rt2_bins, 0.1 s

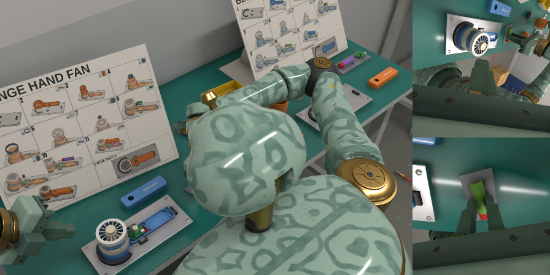R 448 -138 26, 0 0 -100, 34 -94 0, 17. L 441 193 157, 1 -71 -70, 0 -70 71, 0. Base. Camera -75 292 848, 55 -45 -70, -63 -77 0

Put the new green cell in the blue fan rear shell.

0 128 128 130 128 128 128 255 128 128 128 128 128 128 254 128 128 128
